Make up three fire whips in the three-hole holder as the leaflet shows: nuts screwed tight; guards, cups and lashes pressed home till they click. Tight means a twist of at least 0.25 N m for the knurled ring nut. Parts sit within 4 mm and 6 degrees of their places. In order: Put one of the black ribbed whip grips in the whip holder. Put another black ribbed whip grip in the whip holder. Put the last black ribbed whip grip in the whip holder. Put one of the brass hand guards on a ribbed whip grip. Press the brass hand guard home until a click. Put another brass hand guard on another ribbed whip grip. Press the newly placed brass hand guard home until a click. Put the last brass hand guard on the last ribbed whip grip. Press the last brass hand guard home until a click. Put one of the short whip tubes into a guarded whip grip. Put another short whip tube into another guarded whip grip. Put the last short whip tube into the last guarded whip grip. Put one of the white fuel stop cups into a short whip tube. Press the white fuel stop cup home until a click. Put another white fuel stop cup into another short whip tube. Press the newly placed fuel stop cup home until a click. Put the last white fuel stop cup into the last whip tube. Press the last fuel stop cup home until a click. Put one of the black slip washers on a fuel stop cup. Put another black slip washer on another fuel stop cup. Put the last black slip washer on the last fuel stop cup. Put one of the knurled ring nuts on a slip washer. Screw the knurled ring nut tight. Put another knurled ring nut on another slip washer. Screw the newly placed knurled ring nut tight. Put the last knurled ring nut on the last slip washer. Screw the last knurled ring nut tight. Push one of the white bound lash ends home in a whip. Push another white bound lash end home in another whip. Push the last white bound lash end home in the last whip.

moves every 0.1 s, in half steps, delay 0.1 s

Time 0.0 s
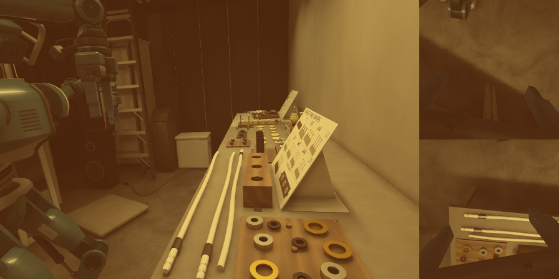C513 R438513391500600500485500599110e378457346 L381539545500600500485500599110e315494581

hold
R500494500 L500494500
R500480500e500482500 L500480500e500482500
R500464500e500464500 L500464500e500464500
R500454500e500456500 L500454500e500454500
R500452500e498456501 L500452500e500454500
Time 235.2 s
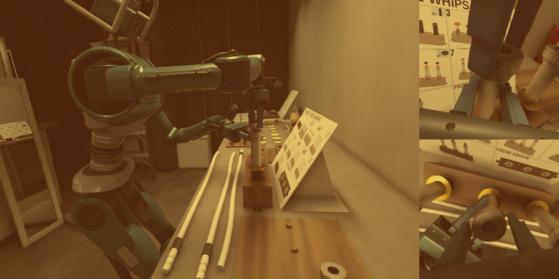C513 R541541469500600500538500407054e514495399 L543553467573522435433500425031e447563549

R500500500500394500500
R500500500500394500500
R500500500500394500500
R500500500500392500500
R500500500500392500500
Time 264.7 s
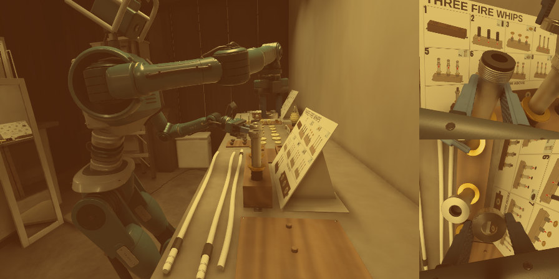C513 R553533472500600500597500526045e514490410 L548553497584521450449500414032e439558561

R482502603499472498500
R483506582500478500500
R486508558502484499500
R494504528
hold
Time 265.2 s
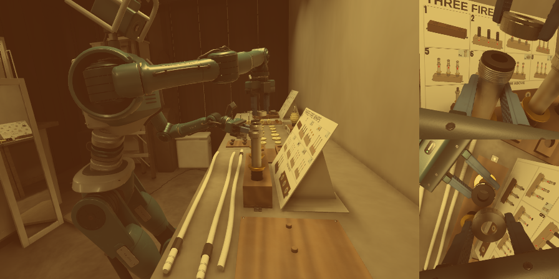C513 R549534491500600500590500543045e510489427 L548553497584521450449500414032e439558561

hold
R500500500
hold
R501500502
hold
hold
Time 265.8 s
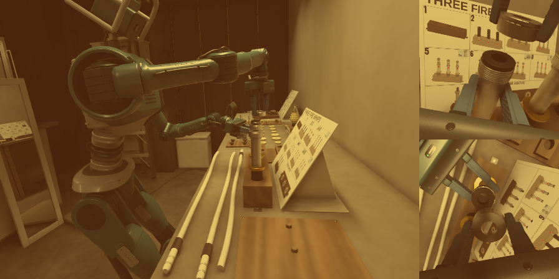C513 R550534492500600500590500543045e510489429 L548553497584521450449500414032e439558561

hold
R494502510
R488506521
R485510528
R484514526
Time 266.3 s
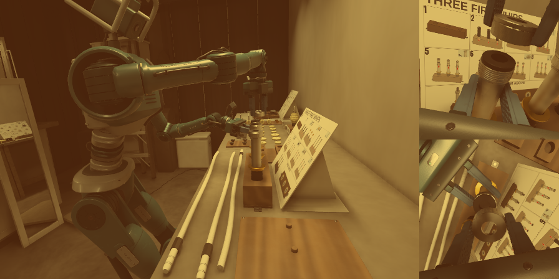C513 R548535495500600500590500543045e509489430 L548553497584521450449500414032e439558561

R488518517
R494520510
R497518504
R500516500
R502512499
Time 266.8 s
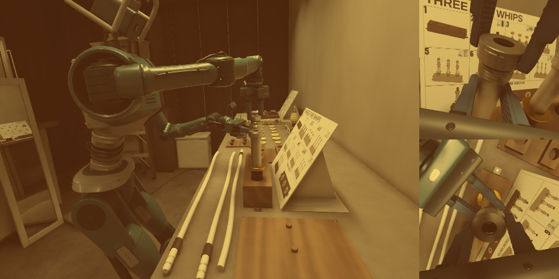C513 R546540498500600500590499543045e508492433 L548553497584521450449500414032e439558561

R500510500500506500500
R500506500498546501500
R500502500500588500500
R500502500500606500500
R500502500501608502500
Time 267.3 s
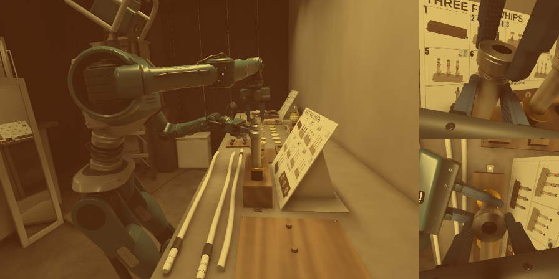C513 R546541498501600500599499489045e508493433 L548553497584521450449500414032e439558561

R498502501501608502500
R498502501501608502500
R499502503501608502500
R499502503501608502500
R499502503501608502500
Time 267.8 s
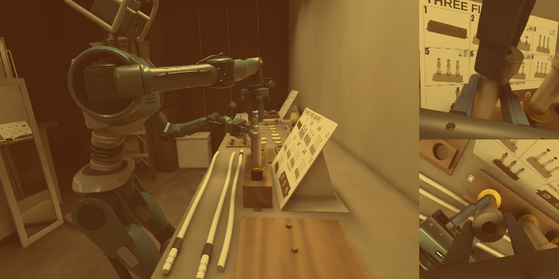C513 R546541498501600500551499414045e508493433 L548553497584521450449500414032e439558561

R499502503501608502500
R499502503501608502500
R499502503503608501500
R499502503503608501500
R499502503503608501500
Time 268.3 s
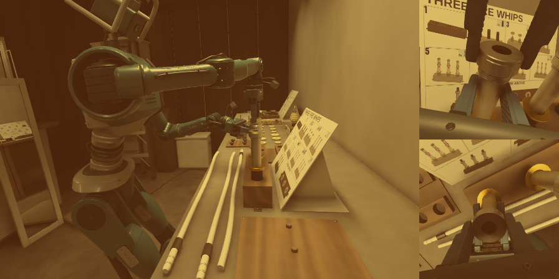C513 R546541498500600499452500412045e508493434 L548553497584521450449500414032e439558561

R499502503503608501500
R499502503500610500500
R502502504500610500500 L500500500
R501502502500600500500
R501502502502562499500
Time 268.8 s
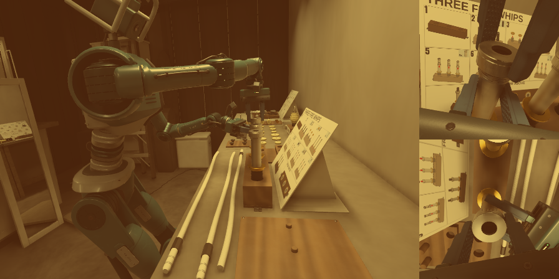C513 R546541498500600499400500496045e508493434 L548553497584521450449500414032e439558561

hold
hold
R501502502500500500500
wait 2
R501502502500500500510
R501502502500500500508
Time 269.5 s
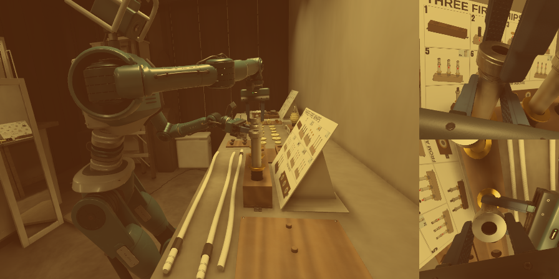C513 R546541498500600499401500515045e508493434 L548553497584521450449500414032e439558561

hold
hold
R500500500502492499500
R500500500500454500500
R500498500500414500500
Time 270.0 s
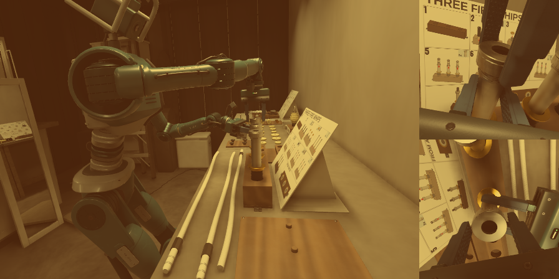C513 R546542498501600500401501513053e508493434 L548553497584521450449500414032e439558561

R500498500500396500500
R499500498500394500500
R500500500500394500500
R500498500500394500500
R500498500499394498500
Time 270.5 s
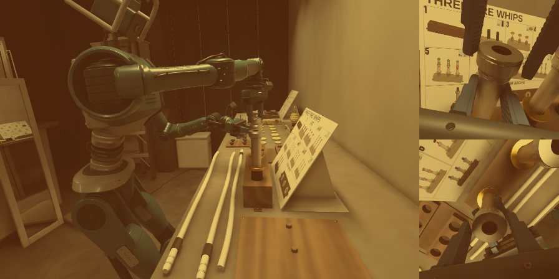C513 R546542498500600500430500428053e508493434 L548553497584521450449500414032e439558561

R500500500499394498500
R500500500500394500500
R500500500500394500500
R500500500500394500500
R500500500500394500500
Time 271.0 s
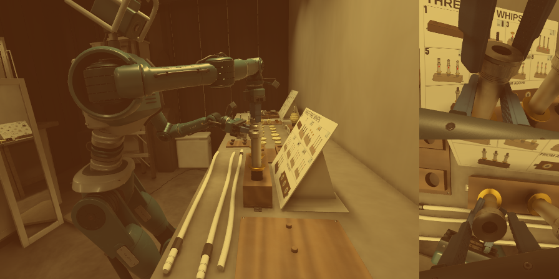C513 R546541498500600500524500403053e508492434 L548553497584521450449500414032e439558561

R500500500500394500500
R500500500502394499500
R500500500502394499500
R500500500500394500500
R500500500499394498500
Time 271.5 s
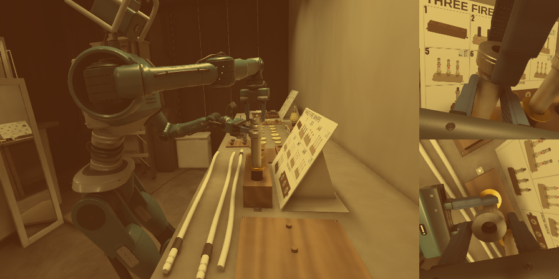C513 R546541498500600500595500470053e508492433 L548553497584521450449500414032e439558561

R500500500499394498500
R500500500500394500500
R500500500500394500500
R500500500500394500500
R500500500500394500500
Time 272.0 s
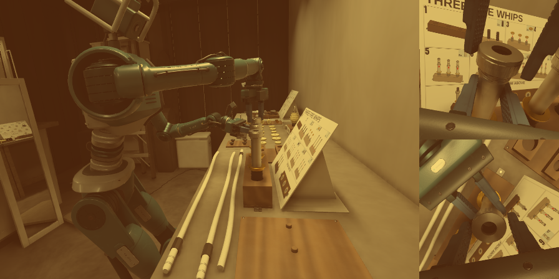C513 R546541498500600500576500565053e508492433 L548553497584521450449500414032e439558561

R500500500500394500500
R500500500500394500500
R500500500500394500500
R500500500499394498500
R500500500499394498500
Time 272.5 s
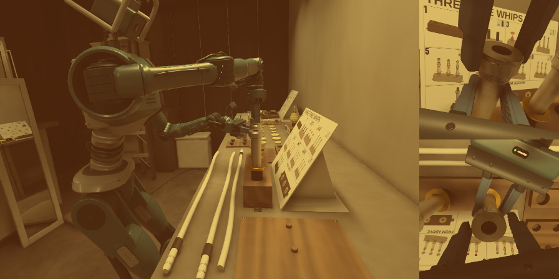C513 R546541498500600500485500599053e508492433 L548553497584521450449500414032e439558561

R500500500500402500500
R500500500500440500500
R500500500500478500500
hold
hold
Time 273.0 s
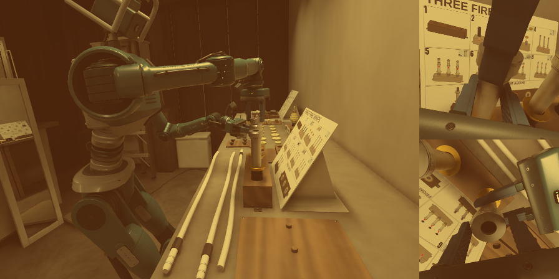C513 R546541498500600500426500567053e508492433 L548553497584521450449500414032e439558561

R500500500500502500460
R500500500500502500460
R500500500500500500460
R500500500500500500460
R500500500500508500490
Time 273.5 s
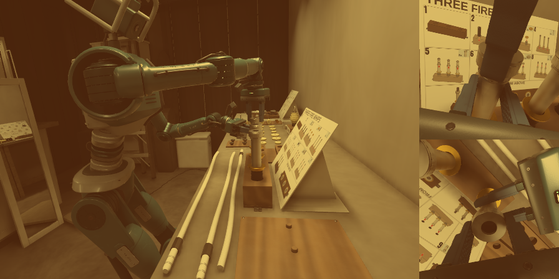C513 R546541498500600500426500567045e508492433 L548553497584521450449500414032e439558561

R500500500500546500490
R500500500500586500490
R500500500500602500500
R500500500500606500500
R500500500501606502500
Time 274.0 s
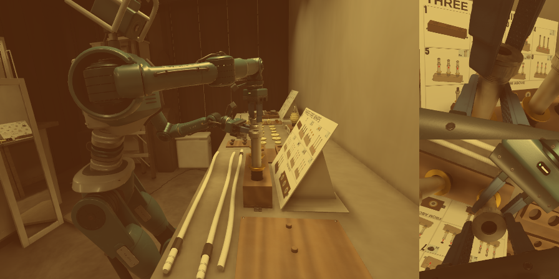C513 R546541498501600500471500596045e508491433 L548553497584521450449500414032e439558561

R500500500501606502500e500508500
R498500501501608502500
R498500501500608500500
R498500501501606502500
R500500500501606502500
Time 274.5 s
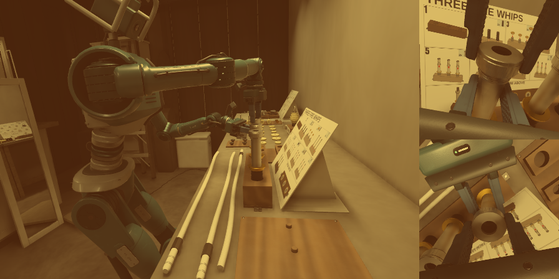C513 R546542498501600500574500567045e508492433 L548553497584521450449500414032e439557561

R500500500501608502500
R498500501501608502500
R499500503501606502500
R501500502501606502500
R501500502501606502500
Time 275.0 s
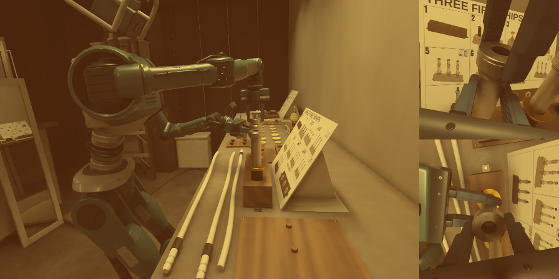C513 R546542498501600500598499482045e508492433 L548553497584522450449500414032e439557561

R500500500503606501500
R498500501503608501500
R501500502503608501500
R501500502501606502500
R501500502503606501500
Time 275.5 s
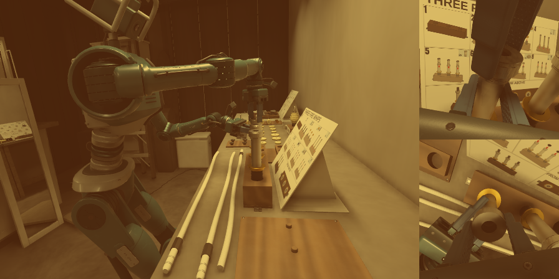C513 R546542498500600499536499407045e508492434 L548553497584522450449500414032e439557561

R501500502502608499500
R501500502502608499500
R501500502502606499500
R501500502502606499500
R501500502502608499500
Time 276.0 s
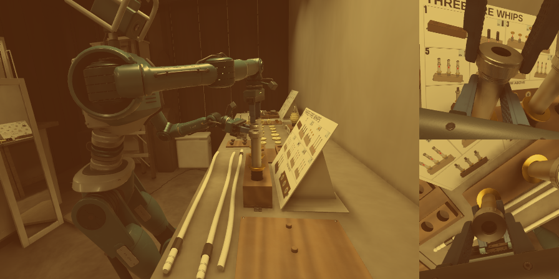C513 R546542498500600499439499421045e508492434 L548553497584522450449500414032e439557561

R501500502502608499500e501510497
R501500502502606499500
R503500501502598499500
R502500499502562499500
hold
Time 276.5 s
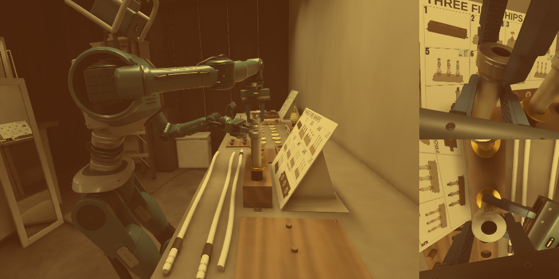C513 R546542498500600500400500508045e508494434 L548553497584521450449500414032e439558561

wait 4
R502498499
hold
hold
R502498499499500498510
R502498499499500498508
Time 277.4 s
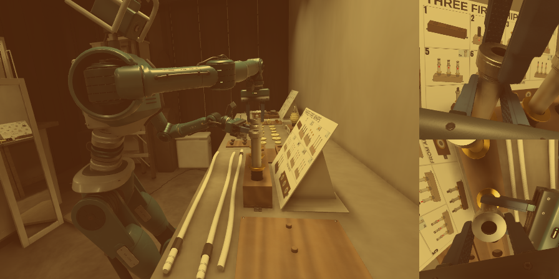C513 R546542498500600500401500517046e508494433 L548553497584522451449501414032e439558561

R498500501500500500500
hold
R500502500500476500500
R500500500500432500500
R500500500500404500500
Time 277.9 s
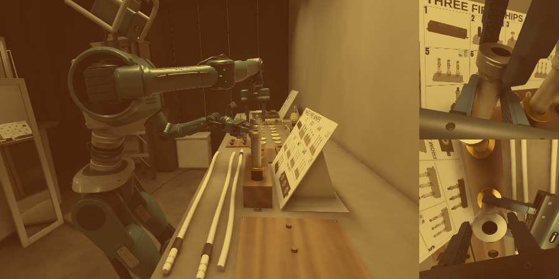C513 R546542498500600500400500493053e508494433 L548553497584521451449500414032e439558561

R500500500500396500500
R500500500500394500500
R500500500499392498500
R500500500499392498500
R500500500500394500500
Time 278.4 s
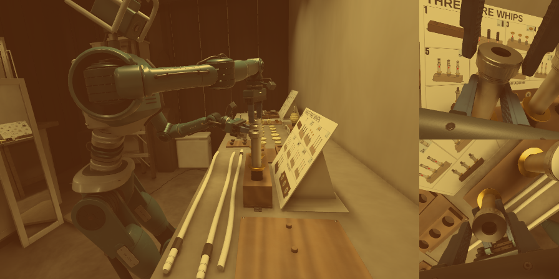C513 R546542498500600500445500417053e508493433 L548553497584521451449500414032e439558561

R500500500500394500500
R500500500500394500500
R500500500500394500500
R500500500500394500500
R500500500500394500500
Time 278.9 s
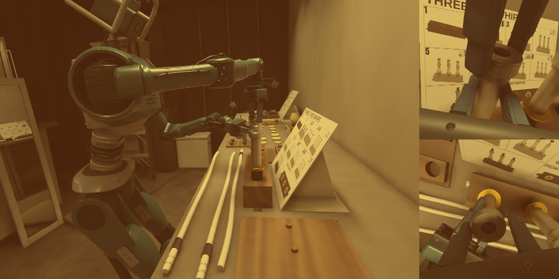C513 R546542498500600500542500409053e508493434 L548553497584521451449500414032e439558561

R500500500502394499500
R500500500502392499500
R500500500500392500500
R500500500499394498500
R500500500499394498500
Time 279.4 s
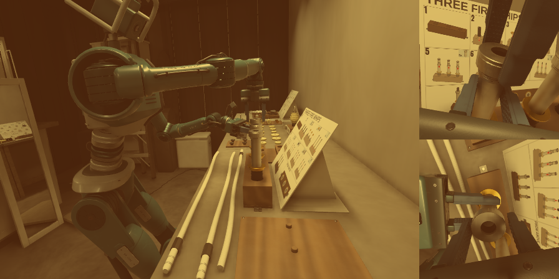C513 R546542498500600500599500488053e508492433 L548553497584521451449500414032e439558561

R502500499500394500500
R500500500500394500500
R500500500500394500500
R500500500500394500500
R500500500500394500500
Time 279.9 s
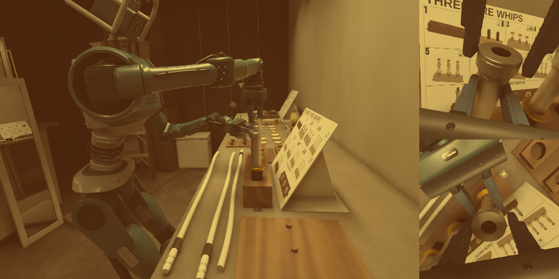C513 R546542498500600500562500578053e508492433 L548553497584521451449500414032e439558561

R500500500500394500500
R500500500500394500500
R498500501500392500500
R500500500499392498500
R500500500499394498500
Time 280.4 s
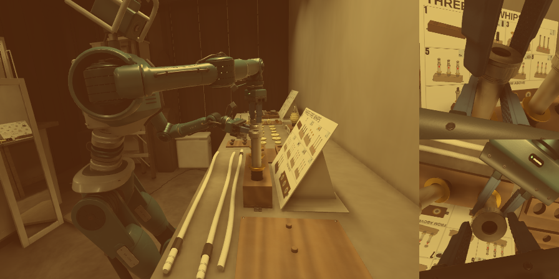C513 R546542498500600500456500590053e508492433 L548553497584521451449500414032e439558561

R500500500500418500500
R500500500500462500500
hold
R500500500500500500500
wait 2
R500500500500500500460
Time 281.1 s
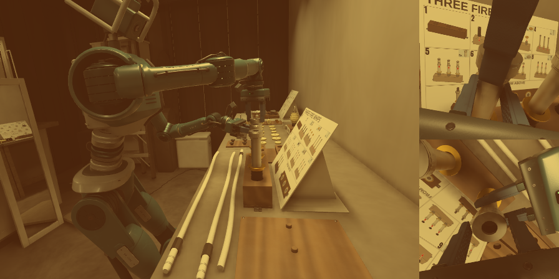C513 R546542498500600500426500568053e508492433 L548553497584521451449500414032e439558561

R500500500500500500460
R500500500500500500460
R502500499500500500490
R502500499500524500490
R500500500500568500490
